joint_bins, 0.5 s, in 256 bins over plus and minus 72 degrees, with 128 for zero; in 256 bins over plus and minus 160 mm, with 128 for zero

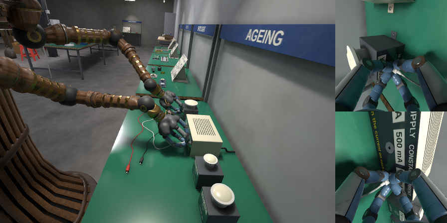R joints -74 54 94 106 134 47 -145, 791 -181 62, 69 -31 -65, 13 -84 54, 11, tips 0 -20 176, 9 -4 170, -2 11 171, -19 6 176. L joints 33 92 -125 96 -158 44 -33, 884 149 62, 76 -9 -64, -53 -65 -54, 11, tips 0 19 177, 9 3 171, -2 -11 172, -19 -6 177. Torso joints 293. Camera 468 -770 586, 29 83 -48, 95 -29 8

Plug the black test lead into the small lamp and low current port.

121 136 132 134 113 126 139 35 128 123 130 138 129 133 129 137 132 123 126 130 131 132 129 137 130 137 133 48 128 136 129 146 126 135 130 115 133 121 132 130 128
